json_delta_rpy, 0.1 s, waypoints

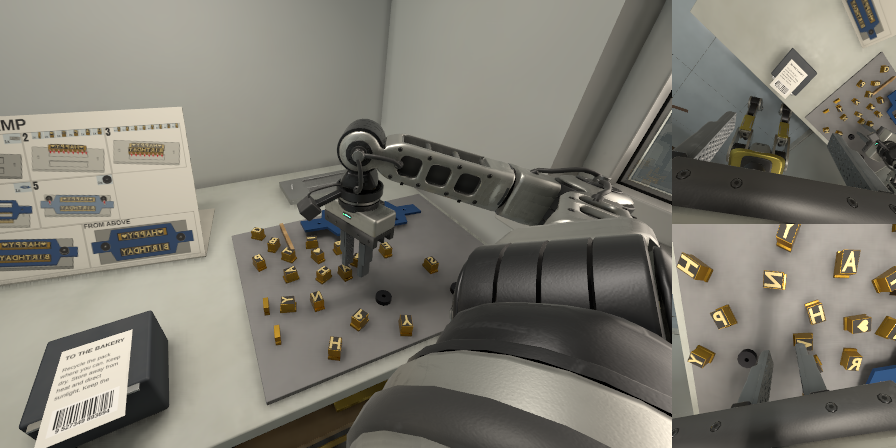R 288 -407 920, -2 4 -100, 97 -23 -3, 28. L 402 -42 1276, 0 0 -100, 0 -100 0, 110. Base. Head -55 35. Camera 91 -72 1277, 47 -67 -58, -82 -58 0

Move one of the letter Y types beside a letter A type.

{"right": {"position": {"x": -64.7, "y": 18.9, "z": 2.5}, "rotation": {"roll": 7.0, "pitch": 0.0, "yaw": 26.0}}, "left": {"position": {"x": -0.4, "y": -0.9, "z": -0.1}}, "base": {"forward": 0.0, "left": 0.3, "turn_left": 0.1}, "head": {"pan": 0.3, "tilt": 0.0}}
